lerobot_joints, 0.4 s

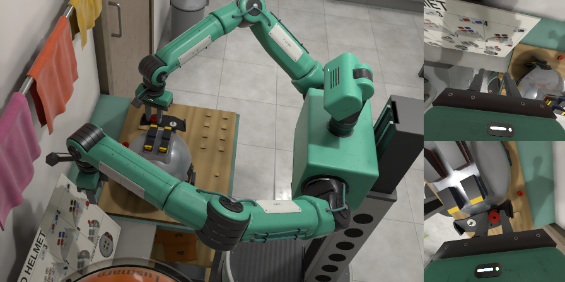R joints 129 11 -127 81 -46 75 150, 629 -43 252, -1 0 -100, 98 -18 -1, 26. L joints 126 32 -124 65 -58 92 26, 704 317 312, 0 0 -100, 4 -100 0, 45. Torso joints 503. Base. Camera 388 966 1350, 3 -66 -75, -98 -15 10
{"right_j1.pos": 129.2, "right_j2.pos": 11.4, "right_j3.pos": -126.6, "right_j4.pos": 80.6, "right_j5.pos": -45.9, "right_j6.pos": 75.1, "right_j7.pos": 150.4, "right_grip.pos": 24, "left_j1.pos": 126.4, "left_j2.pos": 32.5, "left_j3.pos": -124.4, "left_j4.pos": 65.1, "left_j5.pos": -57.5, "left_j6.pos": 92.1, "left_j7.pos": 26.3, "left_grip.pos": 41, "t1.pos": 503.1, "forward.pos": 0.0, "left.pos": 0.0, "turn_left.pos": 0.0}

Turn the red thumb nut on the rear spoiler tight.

{"right_j1.pos": 129.0, "right_j2.pos": 11.2, "right_j3.pos": -126.7, "right_j4.pos": 80.1, "right_j5.pos": -45.5, "right_j6.pos": 75.6, "right_j7.pos": 150.8, "right_grip.pos": 37, "left_j1.pos": 126.4, "left_j2.pos": 32.5, "left_j3.pos": -124.4, "left_j4.pos": 65.1, "left_j5.pos": -57.5, "left_j6.pos": 92.0, "left_j7.pos": 26.3, "left_grip.pos": 41, "t1.pos": 503.1, "forward.pos": 0.0, "left.pos": -0.1, "turn_left.pos": 0.0}
